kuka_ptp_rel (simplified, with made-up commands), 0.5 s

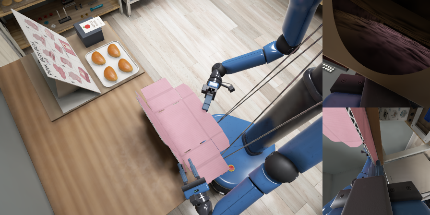R joints 6 -23 85 98 -65 -24, 351 -44 914, 52 85 -9, -11 -4 -99, 3. L joints 29 24 35 83 -105 73, 510 208 964, 21 -98 4, 95 20 -24, 34. Torso joints 801. Base. Camera 657 392 1866, -9 -44 -89, -99 17 2

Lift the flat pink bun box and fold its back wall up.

R: PTP_REL {A1 0.44, A2 0.07, A3 0.08, A4 -0.53, A5 -0.43, A6 0.61}
R: GRIP(34.5)
L: PTP_REL {A1 6.00, A2 -1.88, A3 14.24, A4 -8.49, A5 -6.32, A6 -1.29}
L: GRIP(73.1)
